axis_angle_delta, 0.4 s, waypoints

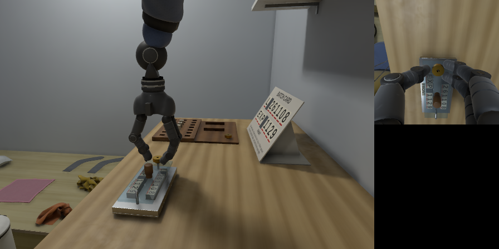R 285 -647 864, 0 0 -100, 1 -100 0, 26, tips 0 -25 176, 15 23 178, -15 24 178. Base. Camera -299 -848 1122, 94 18 -27, 19 -98 -1

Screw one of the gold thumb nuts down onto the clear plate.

position: 0.0 0.0 0.0; rotation: 0.06 0.05 -1.00 1.3; gripper: 1.7; thumb: 0.0 0.7 0.0; index: 0.0 -0.6 0.0; middle: 0.0 -0.1 0.0
base: 0.0 0.0 0.0
